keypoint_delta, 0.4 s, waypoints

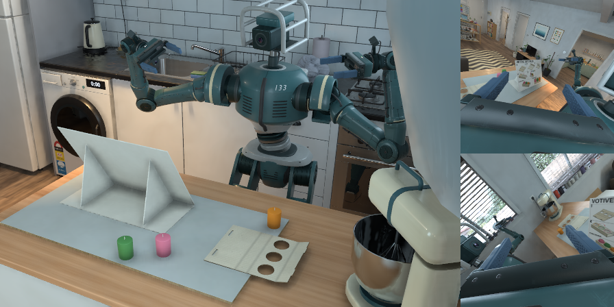R -220 427 1694, 71 11 -69, -66 44 -61, 110. L 329 412 1556, -98 7 -20, -20 -12 97, 110. Base. Camera 869, 0 42 91, 100 -1 0

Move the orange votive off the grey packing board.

R501500501501499499500499499 L501500500 B523475509
